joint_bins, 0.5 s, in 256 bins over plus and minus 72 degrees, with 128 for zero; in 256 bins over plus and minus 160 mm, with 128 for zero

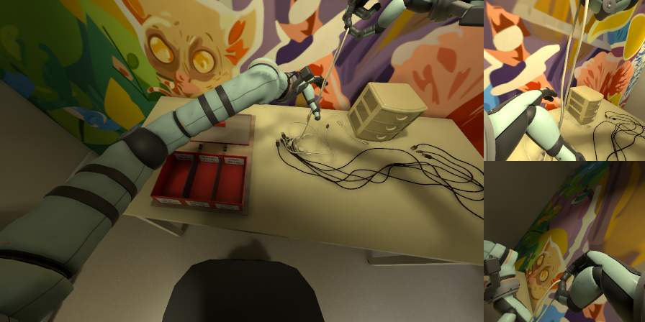R joints 69 73 -21 99 125 -60 12, 577 -188 403, 23 55 -80, 61 56 56, 0, tips 14 33 91, 16 44 92, 6 38 52. L joints 83 16 -49 76 77 -48 79, 569 -209 245, -26 -79 -55, -94 33 -4, 81, tips 13 31 89, 18 -110 90, 3 -111 91. Torso joints 171. Base. Head 2 44. Camera 188 0 532, 55 2 -84, 3 -100 -1

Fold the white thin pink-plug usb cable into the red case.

128 128 128 128 128 128 128 0 128 128 128 128 128 128 128 128 128 131 128 128 128 130 125 129 255 128 128 128 128 128 128 128 128 128 128 128 128 128 128 128
